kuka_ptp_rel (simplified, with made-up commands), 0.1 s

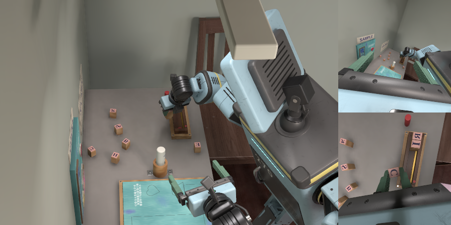R joints -25 36 53 136 35 -105 82, 173 -584 98, 0 -41 -91, -100 0 0, 26. L joints 93 30 -26 104 -63 73 -17, 444 65 529, -8 -98 -18, -99 7 8, 110. Torso joints 440. Base. Camera 937 822 1550, -35 -65 -67, -90 44 4

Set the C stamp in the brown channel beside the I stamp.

R: PTP_REL {A1 -2.60, A2 -0.30, A3 1.88, A4 -1.11, A5 1.04, A6 0.13, A7 4.17}
R: GRIP(17.5)
L: PTP_REL {A1 -0.12, A2 0.01, A3 0.00, A4 0.01, A5 0.00, A6 0.00, A7 -0.06}
